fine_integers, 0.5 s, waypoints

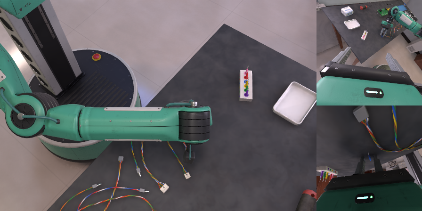R 662 -12 16, -42 39 -82, -68 -73 0, 26. L 569 391 271, 43 -66 -62, -71 -67 23, 110. Camera 934 -374 853, -36 35 -87, 77 64 -6
66184,-1225,1557,-26055,10278,8209,2566,56899,39089,27054,22822,-8387,9434,11000

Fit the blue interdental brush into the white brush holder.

66243,-1278,1604,-26063,10285,8207,0,56923,39096,27048,22829,-8396,9441,11000
